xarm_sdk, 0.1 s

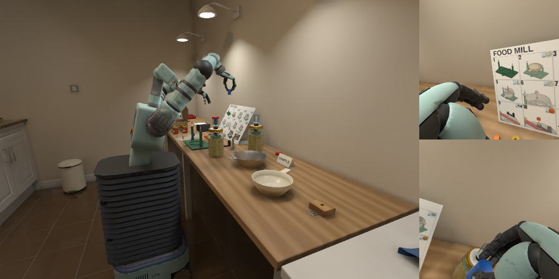R 570 -15 1203, 12 22 -97, 87 -49 0, 14, tips 13 26 104, 18 52 105, 3 53 105. L 538 314 1101, 26 -22 -94, -66 -75 0, 81, tips 13 10 103, 18 -89 104, 3 -90 105. Base. Camera -7 -1178 1210, 34 91 -25, 93 -35 -2
right.set_servo_cartesian([569.8, -15.1, 1202.7, -179.8, -14.3, 60.5])
right.set_gripper_position(148)
right.move_thumb(13.3, 26.0, 104.0)
right.move_index(18.0, 52.3, 105.0)
right.move_middle(3.3, 53.0, 105.0)
left.set_servo_cartesian([538.2, 313.8, 1101.1, -179.8, -20.2, -41.1])
left.set_gripper_position(850)
left.move_thumb(12.7, 10.3, 103.3)
left.move_index(17.8, -89.1, 104.2)
left.move_middle(3.4, -89.6, 105.2)
base.move(0.0, 0.0, 0.0)

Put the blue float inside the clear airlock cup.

right.set_servo_cartesian([614.4, -39.1, 1192.8, -180.3, -14.5, 60.5])
right.set_gripper_position(2)
right.move_thumb(13.4, 35.1, 101.0)
right.move_index(17.6, 45.9, 103.0)
right.move_middle(3.5, 49.9, 104.0)
left.set_servo_cartesian([538.1, 313.9, 1101.1, -179.7, -20.2, -41.1])
left.move_thumb(12.7, 10.2, 103.3)
left.move_index(17.8, -89.0, 104.3)
left.move_middle(3.4, -89.4, 105.3)
